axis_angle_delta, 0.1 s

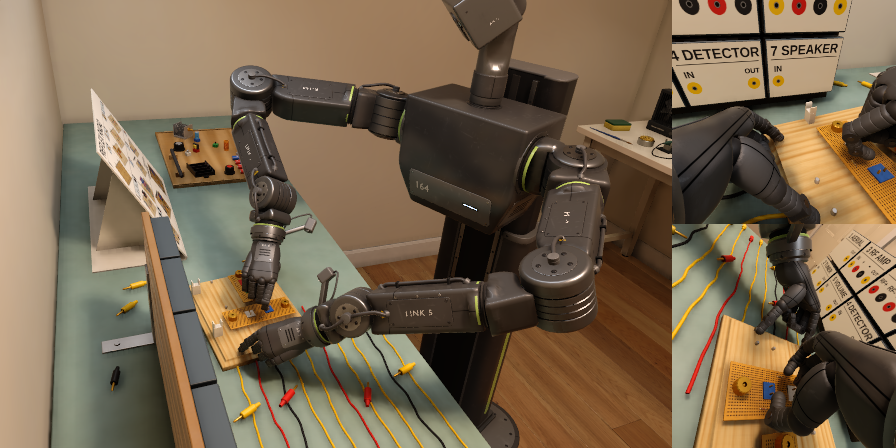R 492 -126 38, 8 2 -100, 74 67 7, 12, tips 14 22 91, 14 57 92, 5 36 62, -8 34 55, -18 33 49. L 552 -56 26, -18 -62 -76, -95 30 -1, 57, tips 13 11 103, 13 -81 106, 5 -36 62, -9 -33 56, -18 -33 51. Base. Camera 1036 514 679, -65 -58 -48, -69 72 8

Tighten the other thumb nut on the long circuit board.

right position: 2.1 -0.7 0.1; rotation: -0.04 -0.20 0.98 19.9; thumb: -0.1 0.0 0.0; middle: 0.0 0.0 -0.1; ring: 0.0 0.1 0.0; little: 0.0 0.0 0.0
left position: -0.1 0.0 -0.4; rotation: 0.55 0.83 0.10 0.8; gripper: 5.5; thumb: 0.1 -0.1 0.0; index: -0.2 0.5 0.1; middle: 0.0 0.0 0.1; ring: 0.0 0.0 0.0; little: 0.0 0.0 0.0
base: 0.0 0.0 0.0
